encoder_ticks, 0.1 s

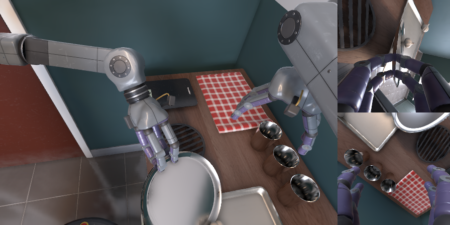R joints 99 60 -89 100 96 -98 -49, 654 -321 1073, 0 0 -100, 0 100 0, 151, tips 22 -87 176, 22 87 176, -22 87 176, -22 -87 176. L joints 70 38 -81 103 -72 61 -55, 452 -136 985, -23 -64 -73, -25 -68 69, 0, tips 22 9 175, 22 -7 175, -22 -7 174, -22 9 175. Torso joints 638. Camera 251 -248 1478, 54 31 -78, 56 -83 6
3171,2727,1034,3191,3139,938,1493,151,22,-87,176,22,87,176,-22,87,176,-22,-87,176,2840,2482,1126,3223,1226,2748,1422,0,22,9,175,22,-7,175,-22,-7,174,-22,9,175,638

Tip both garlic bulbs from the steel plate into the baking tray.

3171,2728,1035,3192,3139,938,1493,151,22,-87,176,22,87,176,-22,87,176,-22,-87,176,2886,2453,1117,3223,1202,2775,1481,0,23,-23,155,22,28,155,-22,28,153,-22,-34,145,638
